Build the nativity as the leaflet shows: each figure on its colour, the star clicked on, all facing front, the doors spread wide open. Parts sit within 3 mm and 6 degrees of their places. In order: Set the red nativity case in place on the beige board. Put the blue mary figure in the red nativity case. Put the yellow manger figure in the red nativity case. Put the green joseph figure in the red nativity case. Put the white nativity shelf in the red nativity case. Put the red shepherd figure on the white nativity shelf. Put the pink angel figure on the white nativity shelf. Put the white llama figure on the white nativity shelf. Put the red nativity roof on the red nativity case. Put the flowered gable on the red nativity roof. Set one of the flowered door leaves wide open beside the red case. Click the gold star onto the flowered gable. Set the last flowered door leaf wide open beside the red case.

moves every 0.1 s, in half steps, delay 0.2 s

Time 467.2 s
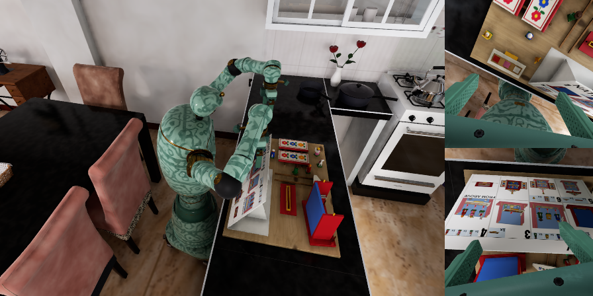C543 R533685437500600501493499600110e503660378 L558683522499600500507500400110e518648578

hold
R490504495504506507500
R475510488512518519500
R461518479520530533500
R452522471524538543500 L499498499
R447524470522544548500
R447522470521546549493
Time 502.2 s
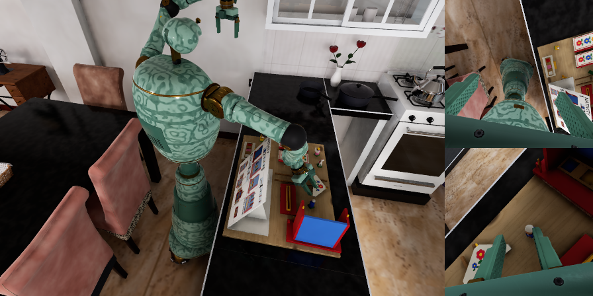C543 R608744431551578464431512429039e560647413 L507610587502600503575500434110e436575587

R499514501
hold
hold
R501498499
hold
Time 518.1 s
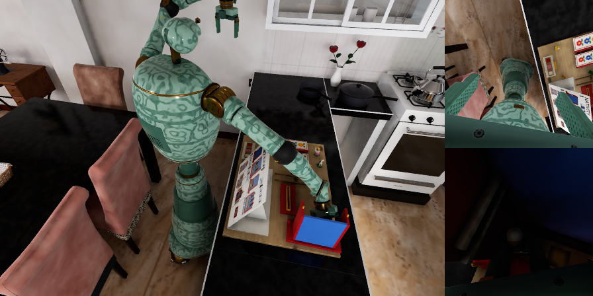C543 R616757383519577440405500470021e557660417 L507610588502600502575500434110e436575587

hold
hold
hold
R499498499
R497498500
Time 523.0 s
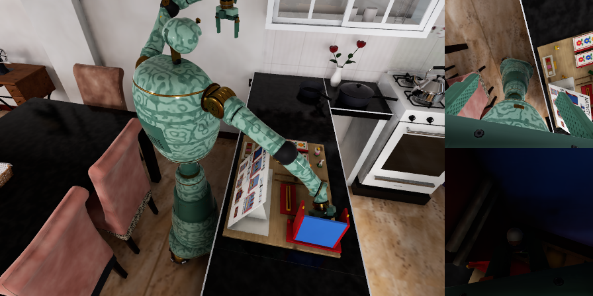C543 R615757383520577439405501469021e557659416 L507610587502600503575500434110e436575587

R498502504
R500502506
R501502507
R501502510
R502502511
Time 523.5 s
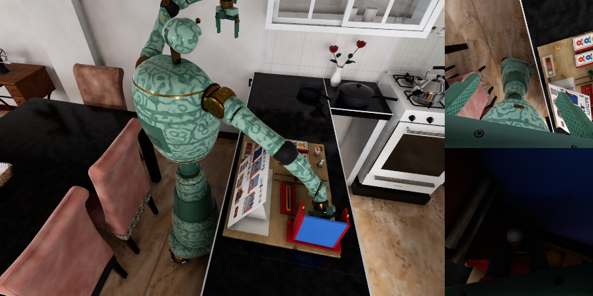C543 R614757383520577439405500470021e557659416 L507609587502600503575500434110e436575587

R504502510
hold
hold
R500502500500502500500
hold
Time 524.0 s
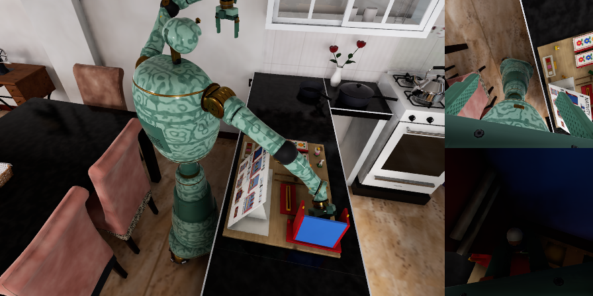C543 R615757385520577439405500470021e557659416 L507610587502600503575500434110e436575587

R499502499
R501502499
R503502500
hold
R504502499
R506502500
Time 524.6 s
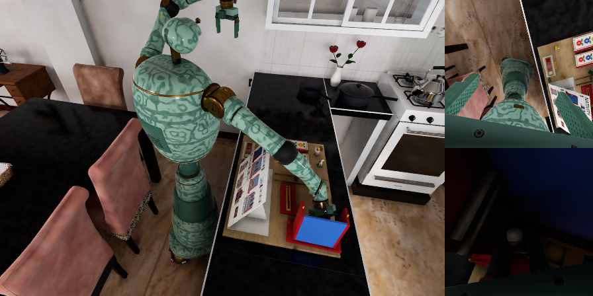C543 R615757385519577439404500471021e557660417 L507610587502600502575500434110e436575587

R506502500
R504502499
R503502497
R502502496
R500502494
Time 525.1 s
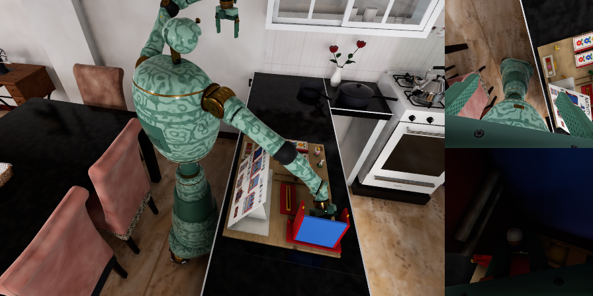C543 R616757385519577439404500471021e557661417 L507610587502600502575500434110e436575587

R502500493
R500500492
R499502493
R497502494
R495500494
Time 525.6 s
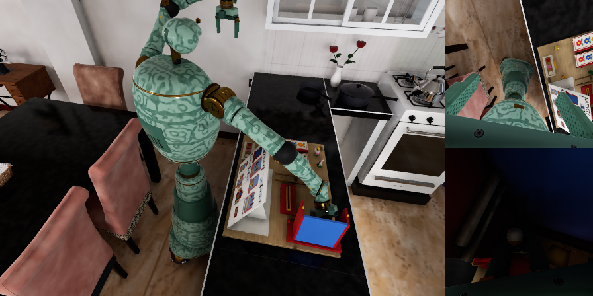C543 R616757384519577439404501470021e557660417 L507610587502600502575500434110e436575587

hold
R496502498
hold
hold
R494502500
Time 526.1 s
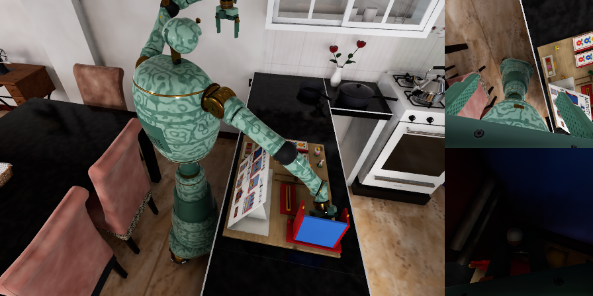C543 R615757383519577439404501470021e557660416 L507610587502600503575500434110e436575587

R493502501
R494502503
R494502503
hold
R497502503
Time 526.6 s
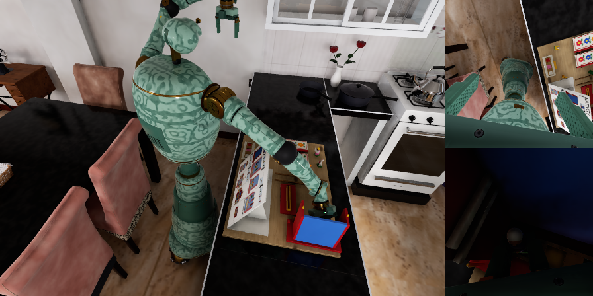C543 R615757383519577439404501471021e557659416 L507609587502600503575500434110e436575587

R497502506
hold
R497502503
R498502504
hold
R500502506
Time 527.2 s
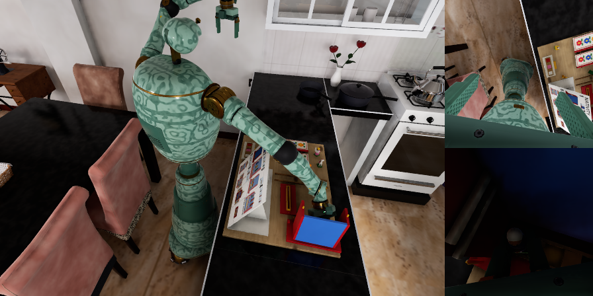C543 R614757384519577439404501471021e557659416 L507610587502600503575500434110e436575587

R500502506
hold
R501502504
R503504506
hold
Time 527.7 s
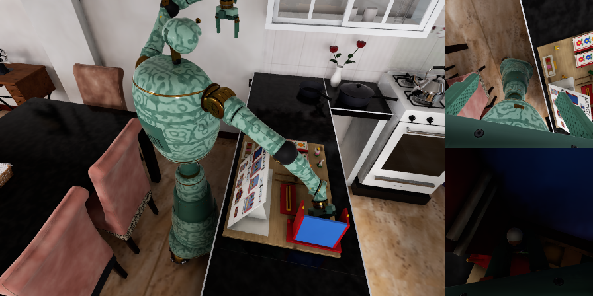C543 R614757385519577439404500471021e557659416 L507609587502600503575500434110e436575587

R503502503
R504502504
hold
R504502502
hold
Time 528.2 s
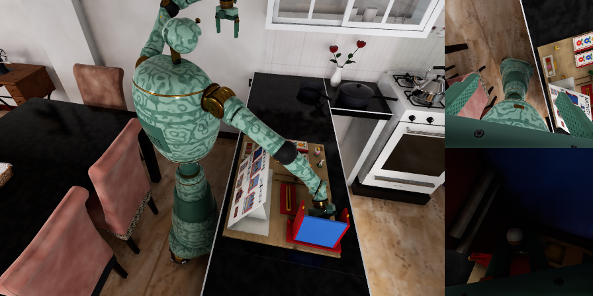C543 R615757385519577439404500471021e557660417 L507610587502600503575500434110e436575587

R503502497
R503502497
R503502497
R503502497
R504502496
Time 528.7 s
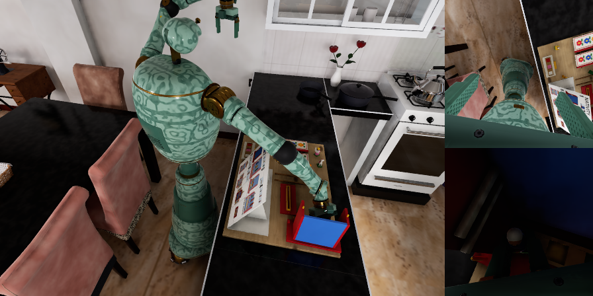C543 R616757385519577439404500471021e557660417 L507610588502600502575500434110e436575587

hold
R502502496
R502502496
R502502493
R500502494
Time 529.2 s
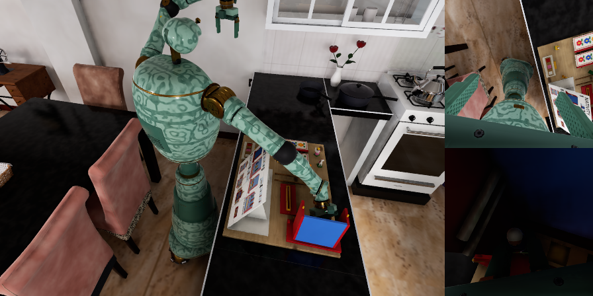C543 R616757385519577439404500470021e557661417 L507610588502600502575500434110e436575587

R499502493
R499500493
R497500491
R499502490
hold
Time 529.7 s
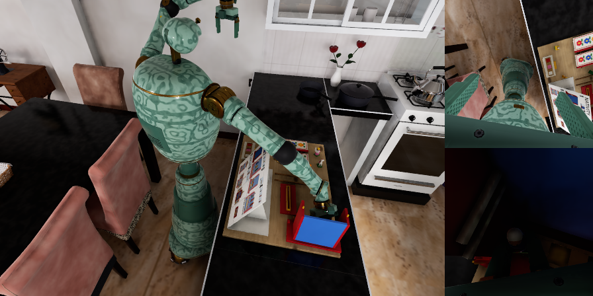C543 R616757384519577439404501470021e557660417 L507610588502600502575500434110e436575587

R499500496
R497500497
R499502499
R497502500
R496502498
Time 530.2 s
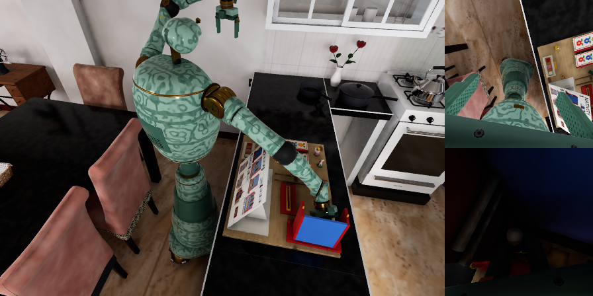C543 R616757383519577439404500470021e557660417 L507610587502600503575500434110e436575587

R494502500
R496502501
R496502501
R493502501
hold
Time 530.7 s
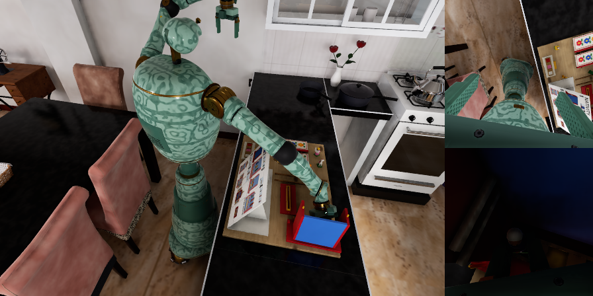C543 R616757383519577439404501471021e557660416 L507610587502600503575500434110e436575587

R494502500
R496502501
R496502504
hold
R496502501
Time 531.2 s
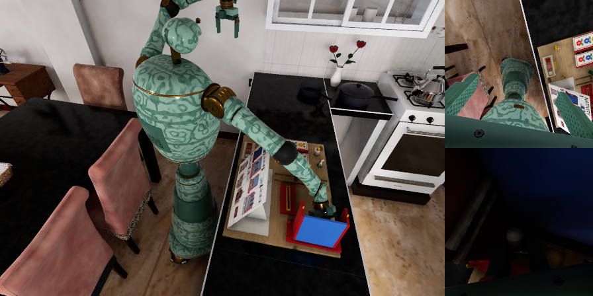C543 R615757383519576439404501470021e557659416 L507610587502600503575500434110e436575587

R496502504
R497502506
R498502507
hold
R498504510
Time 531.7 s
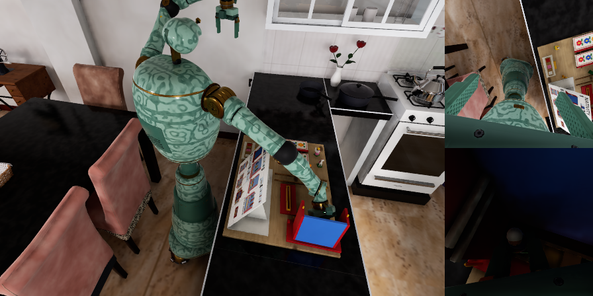C543 R614757383519576438404500471021e557659416 L507610587502600503575500434110e436575587

R498502513
hold
R498504507
R501502501501502501500
R500502500
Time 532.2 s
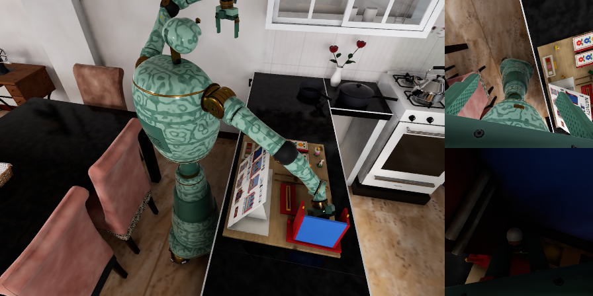C543 R614757385519576438404500471021e557659416 L507609587502600503575500434110e436575587

hold
hold
hold
R499502501
R500502503
hold
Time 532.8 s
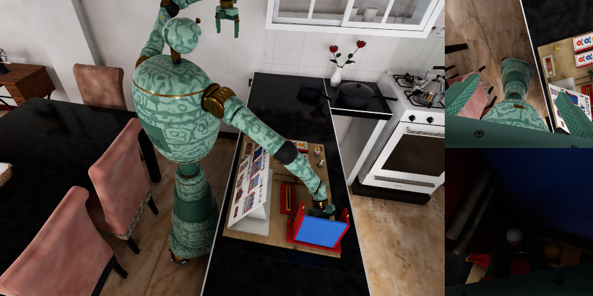C543 R614757385518577439404500471021e557659416 L507610587502600503575500434110e436575587

R500502506
R501502507
R503502509
hold
R503504503
hold
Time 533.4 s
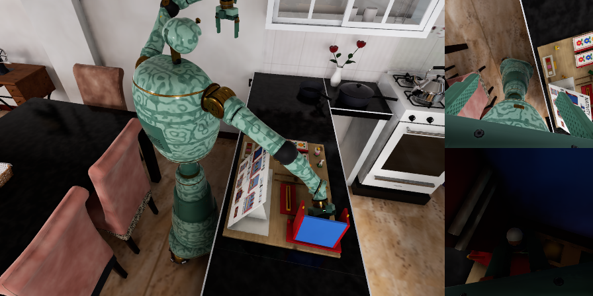C543 R614757386518577438404500471021e557660416 L507610587502600503575500434110e436575587

hold
hold
R503502500
R503500500501502499500
R502500496
R503498492501504499500
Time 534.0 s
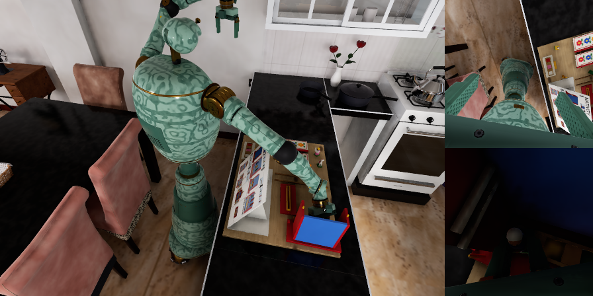C543 R615757386518577439404500472021e557660417 L507610587502600503575500434110e436575587

R502500487
R502502490500504500500
R500504494500504500500
R500500500500500500500
R499500499
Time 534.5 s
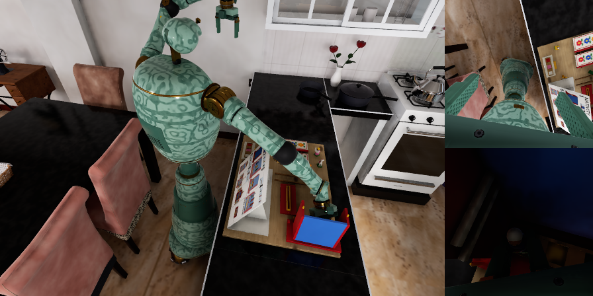C543 R615757384516577438403501475021e557661417 L507609588502600502575500434110e436575587

hold
hold
hold
hold
R499496499500508500500
R499492499500514500500
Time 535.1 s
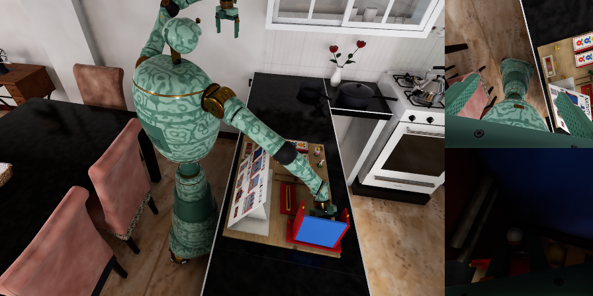C543 R615757384517577439403501474021e557661417 L507610587502600503575500434110e436575587

R500492497499520501500
R497496497496524501500
R497498500496526501500
R497498500496526501500
R497498500496522501500
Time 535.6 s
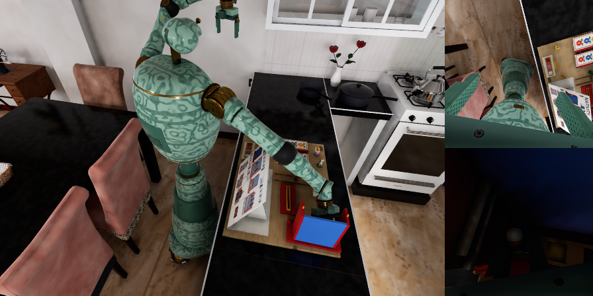C543 R615756383506576436400500490021e558666422 L507609587502600503575500434110e436575587

R497498500496518501500
R497498500497512500500
hold
hold
hold
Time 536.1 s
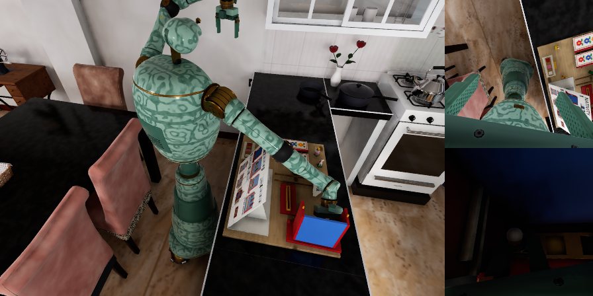C543 R614756384495575434400499507021e559672432 L507610587502600503575500434110e436575587

R500500500499498499500
R501502501500496497500
R499504501
R497506500
R499508501
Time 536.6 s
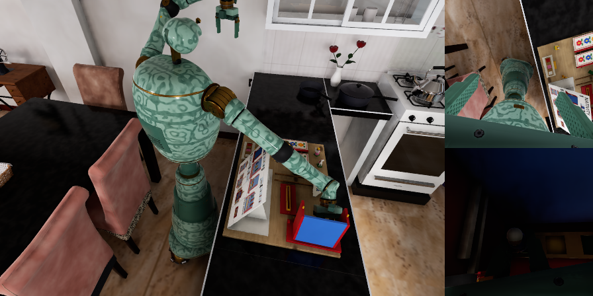C543 R615756384497575434400500505021e559671430 L507610587502600503575500434110e436575587

R501508501
R500506500
hold
hold
hold
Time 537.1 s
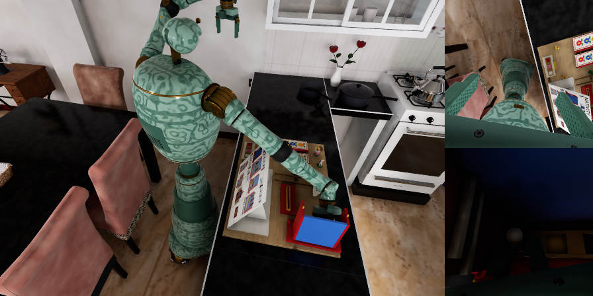C543 R614758384497575434400500505021e559674434 L507610587502600503575500434110e436575587

R500500500500500500510
R500500500500500500506
hold
R499498499
R498492504
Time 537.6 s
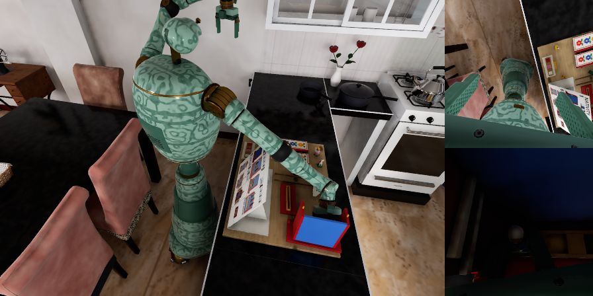C543 R614758384497575434400500505027e559675434 L507610587502600503575500434110e436575587

R501480516
R502466528
R501454540
R501442551500500500500
R502432561
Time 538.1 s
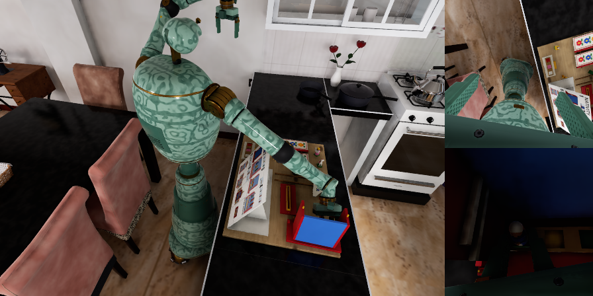C543 R615753388497575434400500505027e560665424 L507609587502600503575500434110e436575587

R503426574500498500500
R505422585500494500500
R505420594499492501500
R505418599500492500500
R501420600503494500500
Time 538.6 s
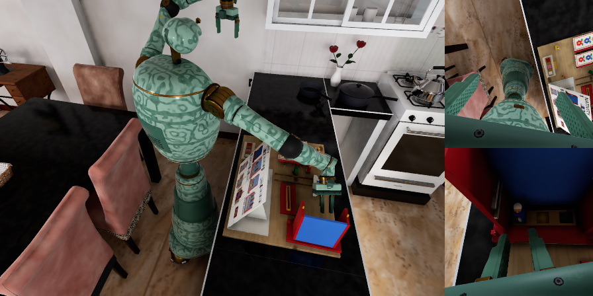C543 R615735407500575433400501501027e562651418 L507610587502600503575500434110e436575587

R495420600507494499500
R486422603514494498503
R476426604524492497500
R468434601537492496500
R461442596547492495500
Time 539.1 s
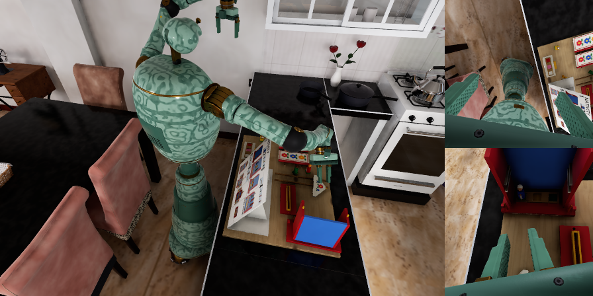C543 R614714433506579439400503494030e563643418 L507610587502600503575500434110e436575587

R460450589553490495503
R465460579555488495500
R470468574557486494500
R477470576557484494500e464442468
R483470581558480495503
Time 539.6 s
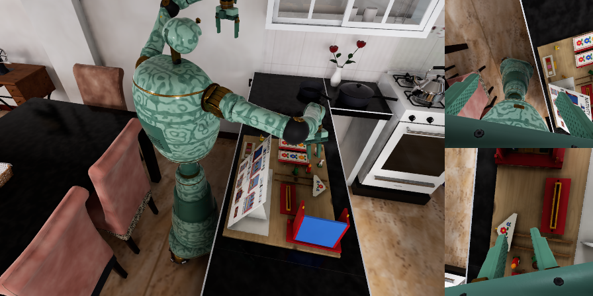C543 R604701456516596479402513487033e557624409 L507610587502600503575500434110e436575587

R488470590562474494500
R494470599561470492500
R499470610560466491500
R503474618555464492503
R507480622551460493500
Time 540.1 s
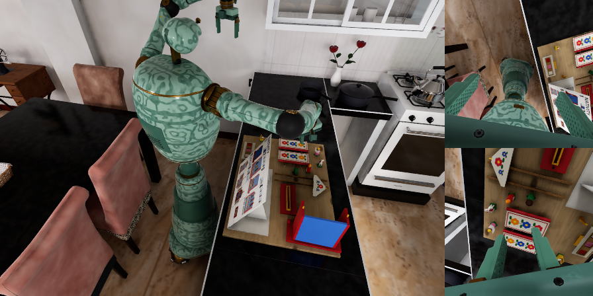C543 R601693479520592533407529476036e552619404 L507609587502600503575500434110e436575587

R507490628543458493500
R504502630536456491500
R497518629526456492503
R488534623513458493500
R480552614502462493500
